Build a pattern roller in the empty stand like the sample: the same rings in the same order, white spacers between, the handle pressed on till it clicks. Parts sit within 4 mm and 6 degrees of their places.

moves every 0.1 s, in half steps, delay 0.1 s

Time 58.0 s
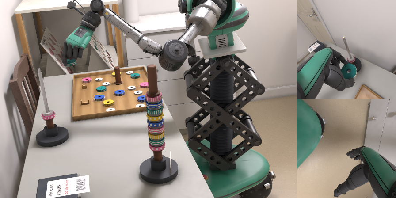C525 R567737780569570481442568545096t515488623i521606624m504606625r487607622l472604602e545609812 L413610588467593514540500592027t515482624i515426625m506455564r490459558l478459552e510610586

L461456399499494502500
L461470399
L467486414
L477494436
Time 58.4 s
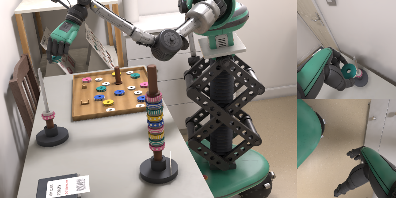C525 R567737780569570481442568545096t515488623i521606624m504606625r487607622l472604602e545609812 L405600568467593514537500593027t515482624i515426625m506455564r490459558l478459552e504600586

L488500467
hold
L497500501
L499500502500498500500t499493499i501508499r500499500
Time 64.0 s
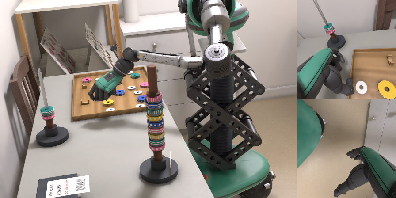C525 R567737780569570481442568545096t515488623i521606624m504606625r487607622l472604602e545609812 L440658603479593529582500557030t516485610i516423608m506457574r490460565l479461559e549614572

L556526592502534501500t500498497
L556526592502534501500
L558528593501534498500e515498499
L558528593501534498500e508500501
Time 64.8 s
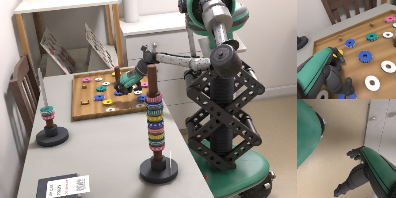C525 R567737780569570481442568545096t515488623i521606624m504606625r487607622l472604602e545609812 L464669641495594535599500514030t516484607i516422607m506456574r490460566l479461560e556615573

L544520571501526498500
L532514550500518500500
L517508526502510501500
hold
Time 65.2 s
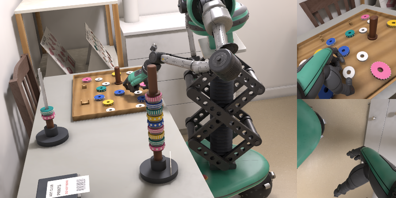C525 R567737780569570481442568545096t515488623i521606624m504606625r487607622l472604602e545609812 L472672654501594535600500498030t516484607i516422607m506456574r490460566l479461560e556620576

L500500500
hold
hold
L501518498t501496499i501505500
L499534496
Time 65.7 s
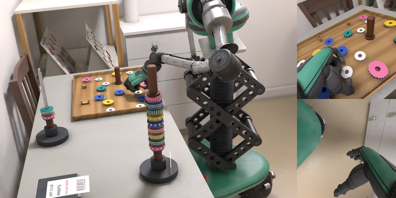C525 R567737780569570481442568545096t515488623i521606624m504606625r487607622l472604602e545609812 L472672655501593536600500497030t516484607i516422607m506456574r490460566l479461560e557620576

L499534497t501495499
L498520499t500496500i500505500
L500510500t500497500
Li500505500
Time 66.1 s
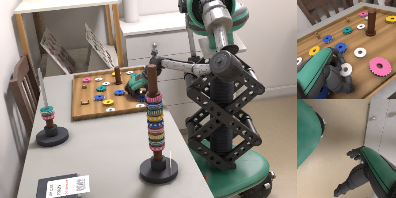C525 R567737780568570481442568545096t515488623i521606624m504606625r487607622l472604602e545609812 L472678654501593536600500497022t517479606i517429607m506456574r490460566l479461560e557622577

Li501504501
Lt499501501i500501500
Lt499499500i500502499m500500498r500500498l500500498
Lt499497500i500503499m500500497r500500497l501500497
Lm500500497
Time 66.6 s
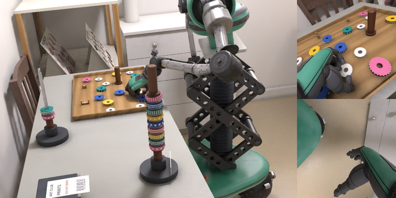C525 R567737780569570481442568545096t515488623i521606624m504606625r487607622l472604602e545609812 L472678654501593536600500497020t518479605i517431607m506456573r490460565l478461559e557622577

L498502499t499496500i500504499m500500497r500500497l501499497
L497482497500498500500i501505499m500500497r500500497
L491458489500494500500m500500497l501500498
L475436467500486500500m500500497r500500497l500500498
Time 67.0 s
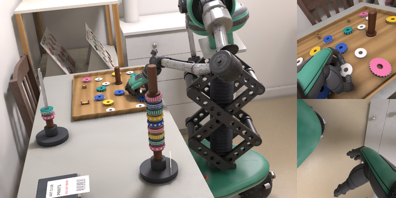C525 R567737780569570481442568545096t515488623i521606624m504606625r487607622l472604602e545609812 L472676654501593536600499498019t517477606i517431608m506456569r490460562l479460556e557621577

L460426447500478500500t499499499i500503499m500500497l500500498
L449426431499472502500r500499498
L443432424499468502500t500500499m500500499r500498499l500499500e483468482
L441434422500466500500m500500501r500498500
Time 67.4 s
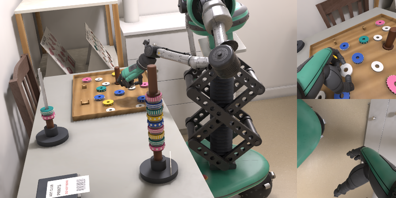C525 R567737780569570481442568545096t515488623i521606624m504606625r487607622l472604602e545609812 L463661642495593536599500514019t517477606i517431608m506456566r490460559l479460554e555616573

L439434421500466500500
L442434420500466500500
L442434420500466500500
L441434422498466499500
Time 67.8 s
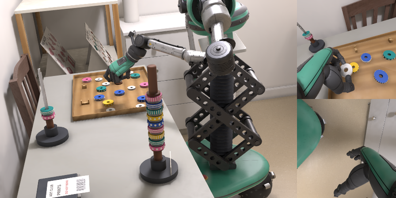C525 R567737780569570481442568545096t515488623i521606624m504606625r487607622l472604602e545609812 L451648626487593534593499537019t517478606i517431608m506456567r490458559l478459554e551611570

L439434421498466499500
L441436422500466500500
L441436422499466502500
L443436423499466502500
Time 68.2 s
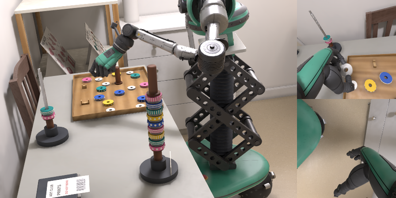C525 R567737780569570481442568545096t515488623i521606624m504606625r487607622l472604602e545609812 L438635610480593530581499558019t517478606i517431608m506456567r490458559l478459554e543610570

L441434422499466502500
L441434422500466500500
L441434422498466499500
L441434422498466499500t500498500i501504499
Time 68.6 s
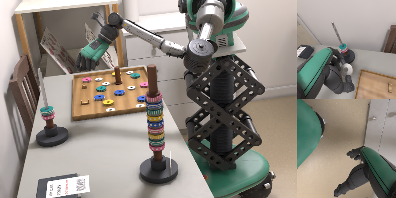C525 R567737780569570481442568545096t515488623i521606624m504606625r487607622l472604602e545609812 L426622594474593524566499576019t517478606i517431608m506456567r490458559l478459554e532609573

L441436422499468502500
L439438421499468502500t500497499m500500499r500500499l500500499
L438444419499470502500i501505498m500500498r499499498l500500498
L437456416500474500500t500497499m500500497l500499498
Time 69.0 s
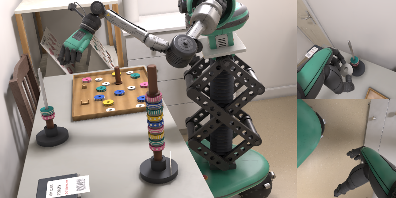C525 R567737780569570481442568545096t515488623i521606624m504606625r487607622l472604602e545609812 L413610578469594517547499588019t517477607i517431608m506456567r490458559l478459554e517605578

L435470416497482501500r500499498l500499498
L446484428497490501500m500499498r500499498
L459494445
L478500470497498501500
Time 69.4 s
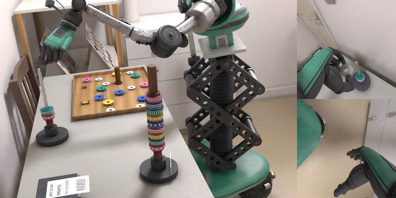C525 R567737780569570481442568545096t515488623i521606624m504606625r487607622l472604602e545609812 L402604563468594514537499593019t518477607i518431608m506455564r490457557l478458551e504597585

hold
Li500505498
L501500498t499499499i500503499m500500501r500501501l501500501
Lm500501502r500501502l501501502
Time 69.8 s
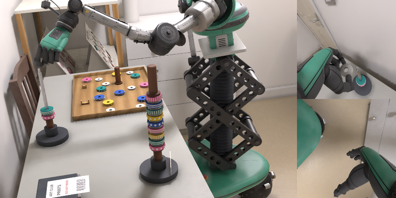C525 R567737780569570481442568545096t515488623i521606624m504606625r487607622l472604602e545609812 L400604560467594513537500593019t518477607i517431608m506455563r490457556l478458551e502595586

L489502501m500501503r500501503
L472502508m500501503l500501502
L462504515
L462508515
